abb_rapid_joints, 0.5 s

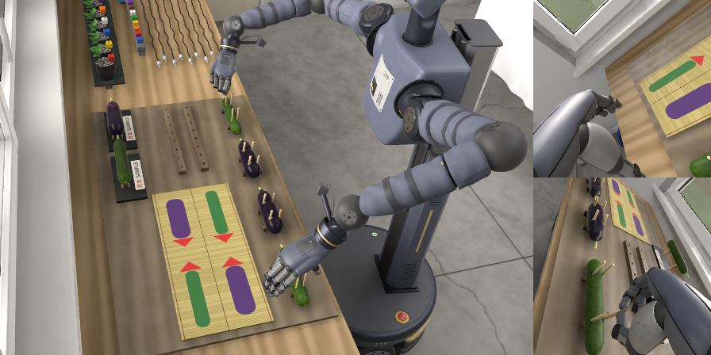R joints 55 69 -68 86 117 -57 -72, 514 -354 855, 7 5 -100, 32 94 6, 0, tips 18 36 106, 19 53 107, 7 44 70, -10 41 62, -21 40 56. L joints 6 122 -35 116 79 -22 47, 430 510 973, 0 0 -100, -97 -22 0, 96, tips 15 12 123, 21 -106 124, 4 -106 125, -13 -107 122, -28 -104 102. Torso joints 679. Base. Camera 653 1295 2042, -13 -71 -69, -99 12 6
T_ROB_R: MoveAbsJ [55.1,69.3,-67.7,85.8,117.0,-57.3,-71.9], vmax, fine, tool0;
T_ROB_R: g_MoveTo 0.0;
T_ROB_R: Set_thumb [17.6,35.9,106.0];
T_ROB_R: Set_index [19.0,53.2,107.2];
T_ROB_R: Set_middle [6.6,44.0,70.1];
T_ROB_R: Set_ring [-10.0,40.9,62.2];
T_ROB_R: Set_little [-21.3,40.1,56.0];
T_ROB_L: MoveAbsJ [6.5,121.6,-35.4,115.6,78.8,-22.1,46.5], vmax, fine, tool0;
T_ROB_L: g_MoveTo 96.0;
T_ROB_L: Set_thumb [15.0,12.0,123.1];
T_ROB_L: Set_index [21.1,-105.7,124.2];
T_ROB_L: Set_middle [4.0,-106.2,125.3];
T_ROB_L: Set_ring [-12.5,-106.9,121.5];
T_ROB_L: Set_little [-28.2,-104.4,102.2];
Set_torso [678.6];
Set_base [0.0,0.0,0.0];

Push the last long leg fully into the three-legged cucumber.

T_ROB_R: MoveAbsJ [54.1,68.7,-67.7,84.9,117.2,-56.6,-72.9], vmax, fine, tool0;
T_ROB_R: g_MoveTo 0.5;
T_ROB_R: Set_thumb [17.6,37.4,105.3];
T_ROB_R: Set_index [19.1,52.2,106.7];
T_ROB_R: Set_middle [6.5,44.0,69.9];
T_ROB_R: Set_ring [-10.1,41.1,62.0];
T_ROB_R: Set_little [-21.0,40.1,55.9];
